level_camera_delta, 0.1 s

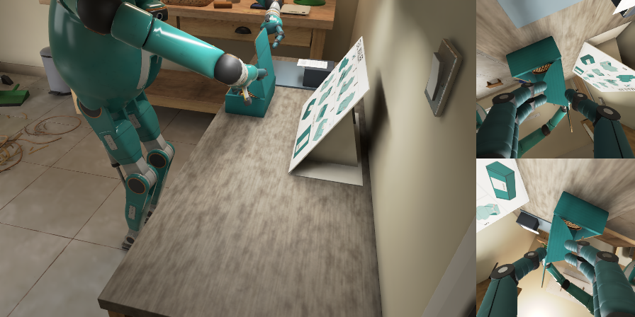R 50 426 1037, 29 46 84, -90 43 8, 27, tips 0 -23 146, 12 21 147, -12 21 146. L 128 432 1381, -10 48 -87, 85 -42 -33, 27, tips 0 23 146, 12 -22 147, -12 -21 146. Base. Camera 1383, 1 57 82, 100 -2 0

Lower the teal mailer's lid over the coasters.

R507502504518508515501t500500500i500500500m500500500 L505503493491492520499t500500500i500500500m500500500 B500500500
